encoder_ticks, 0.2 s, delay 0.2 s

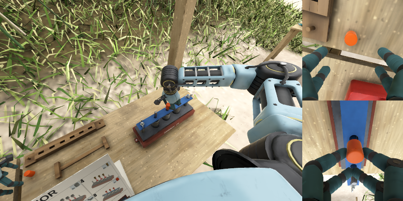R joints 89 60 -99 119 -107 91 -133, 430 -267 197, 9 -24 -97, 97 23 3, 17, tips 19 -13 130, 19 20 131, -19 5 127, -19 -5 127. L joints 88 82 -120 82 -86 58 -153, 393 538 71, 0 0 -100, -89 -46 0, 80, tips 18 48 132, 19 -48 131, -19 -48 131, -19 49 131. Torso joints 779. Base. Camera 124 -26 675, 59 -23 -77, -36 -93 0
3055,2730,922,3401,828,3081,539,17,19,-13,130,19,20,131,-19,5,127,-19,-5,127,3044,2979,685,2982,1074,2708,303,80,18,48,132,19,-48,131,-19,-48,131,-19,49,131,779,0,0,2048

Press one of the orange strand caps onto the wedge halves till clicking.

3059,2731,923,3407,828,3089,544,2,19,2,124,19,-5,121,-19,-8,120,-19,8,120,3045,2984,685,2987,1072,2707,304,81,18,48,131,19,-48,131,-19,-48,131,-19,48,131,780,0,0,2048
